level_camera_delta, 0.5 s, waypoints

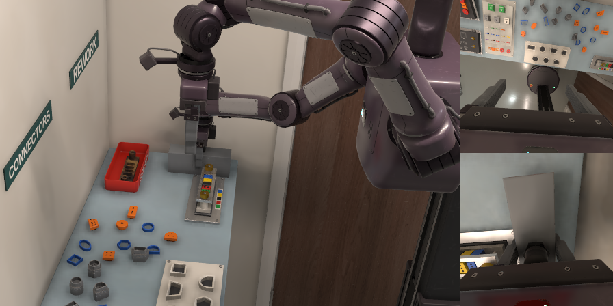R -16 1091 1818, 0 100 0, 5 0 100, 56. L -27 617 1120, 0 100 0, 1 0 100, 110. Base. Camera 1138, 4 51 86, 100 -7 0

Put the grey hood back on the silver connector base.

R500487500500499500490 L500500500500500500500 B500500500
